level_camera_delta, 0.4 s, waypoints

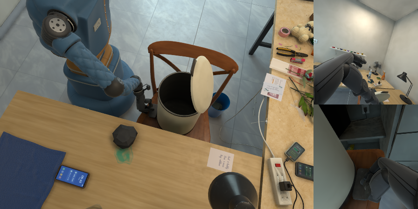R -10 1286 543, 68 73 -5, -41 32 -86, 0, tips 23 43 81, 23 41 121, 6 44 75, -13 41 67. L 26 485 871, 12 43 -89, -91 40 7, 96, tips 17 13 122, 29 -106 124, 6 -107 125, -18 -107 121. Camera 1756, 1 91 41, 100 -2 0

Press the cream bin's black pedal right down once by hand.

R500508503500499502500t501501500i501512504m500500500r500500500 L500499500500500500500
